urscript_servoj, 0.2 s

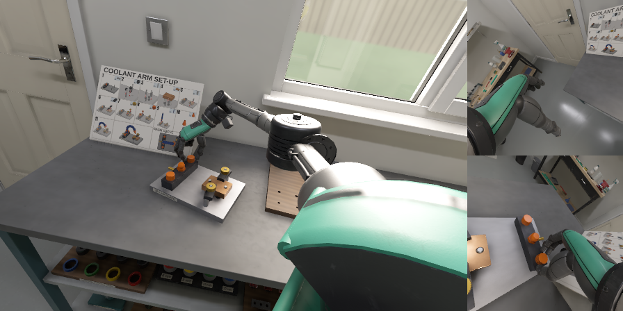R joints 92 58 -88 35 129 -77 -85, 579 -509 70, 1 0 -100, 56 83 0, 30, tips 15 24 124, 24 69 125, 6 70 126, -10 41 65, -21 39 59. L joints 122 -4 -48 55 50 -112 45, 556 -38 488, 0 0 -100, -100 0 0, 96, tips 15 12 123, 21 -106 124, 4 -106 125, -13 -107 122, -28 -104 102. Torso joints 198. Base. Head -53 26. Camera 137 -74 486, 45 -72 -53, -79 -60 15
servoj([1.5971, 1.0073, -1.5371, 0.6191, 2.2549, -1.3416, -1.4853]) # right
rq_move(174) # right
set_thumb([0.015, 0.024, 0.124]) # right
set_index([0.024, 0.069, 0.125]) # right
set_middle([0.006, 0.070, 0.126]) # right
set_ring([-0.010, 0.041, 0.065]) # right
set_little([-0.021, 0.039, 0.059]) # right
servoj([2.1245, -0.0696, -0.8442, 0.9543, 0.8691, -1.9571, 0.7771]) # left
rq_move(0) # left
set_thumb([0.015, 0.012, 0.123]) # left
set_index([0.021, -0.106, 0.124]) # left
set_middle([0.004, -0.106, 0.125]) # left
set_ring([-0.013, -0.107, 0.122]) # left
set_little([-0.028, -0.104, 0.102]) # left
set_torso([0.198])
set_base([0.000, 0.000, 0.0000])
set_head([-0.9317, 0.4597])

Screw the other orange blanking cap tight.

servoj([1.5973, 0.9974, -1.5357, 0.6018, 2.2501, -1.3593, -1.5036]) # right
rq_move(173) # right
set_ring([-0.010, 0.041, 0.066]) # right
set_base([0.000, 0.000, 0.0001])
